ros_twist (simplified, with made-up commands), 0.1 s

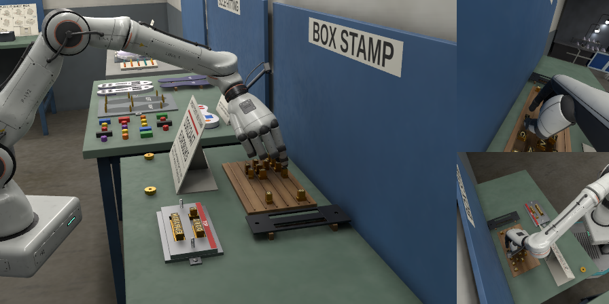R 740 234 67, 38 10 -92, 35 -94 5, 8, tips 21 45 177, 22 87 178, 9 62 105, -14 57 94, -30 56 84. Base. Camera 810 -1025 563, -15 92 -35, 99 15 -4

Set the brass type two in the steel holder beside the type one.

twist: {linear: {x: 0.013, y: 0.007, z: -0.059}, angular: {x: 0.00, y: 0.00, z: 0.00}}
gripper: {position: 0.008}
thumb: {thumb_x: 0.000, thumb_y: 0.000, thumb_z: 0.000}
index: {index_x: 0.000, index_y: 0.000, index_z: 0.000}
middle: {middle_x: 0.000, middle_y: 0.000, middle_z: 0.000}
ring: {ring_x: 0.000, ring_y: 0.000, ring_z: 0.000}
little: {little_x: 0.000, little_y: 0.000, little_z: 0.000}
cmd_vel: {linear: {x: 0.000, y: 0.000}, angular: {z: 0.00}}
